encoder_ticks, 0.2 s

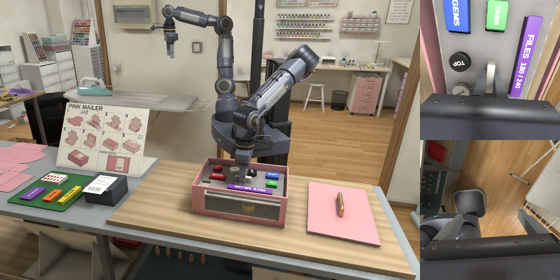R joints 26 -3 24 78 -19 104 -6, 345 -342 434, 0 0 -100, 0 -100 0, 110. L joints -64 -27 -104 105 -48 61 126, 243 544 120, 0 0 -100, 51 86 0, 14. Torso joints 562. Base. Camera 600 1376 655, -25 -88 -40, -96 27 0
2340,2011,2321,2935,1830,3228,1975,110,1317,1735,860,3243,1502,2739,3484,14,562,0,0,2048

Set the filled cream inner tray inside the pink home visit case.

2340,2011,2321,2935,1830,3228,1975,110,1309,1730,852,3245,1496,2736,3488,0,562,0,0,2048
